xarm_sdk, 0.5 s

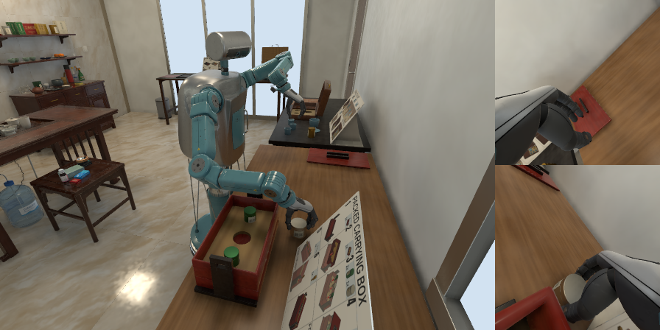R 514 -482 39, 0 0 -100, 90 43 0, 52, tips 15 9 125, 21 76 125, 4 76 125. L 414 113 261, 0 0 -100, -100 2 0, 32, tips 15 -24 124, 21 -70 125, 4 -71 126. Base. Camera 542 -1209 664, -25 85 -47, 96 27 -3
right.set_servo_cartesian([514.0, -481.8, 39.1, 179.8, -0.1, 115.3])
right.set_gripper_position(462)
right.move_thumb(15.1, 8.8, 124.7)
right.move_index(21.3, 76.2, 125.3)
right.move_middle(3.9, 75.7, 125.2)
left.set_servo_cartesian([414.0, 113.3, 261.3, 179.7, 0.2, -91.1])
left.set_gripper_position(283)
left.move_thumb(14.7, -23.6, 124.3)
left.move_index(21.0, -70.3, 125.1)
left.move_middle(3.7, -70.8, 125.9)
base.move(0.0, 0.0, 0.0)

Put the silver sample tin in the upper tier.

right.set_servo_cartesian([513.3, -482.6, 62.9, 179.8, -0.1, 115.3])
right.set_gripper_position(329)
right.move_thumb(15.3, 18.9, 123.7)
right.move_index(21.3, 68.2, 124.3)
right.move_middle(4.0, 71.4, 124.3)
left.set_servo_cartesian([414.2, 113.2, 261.2, 179.8, 0.2, -91.1])
left.move_thumb(14.8, -23.1, 124.4)
left.move_index(20.5, -70.3, 125.1)
left.move_middle(3.8, -70.8, 125.8)
base.move(0.0, -0.1, 0.0)
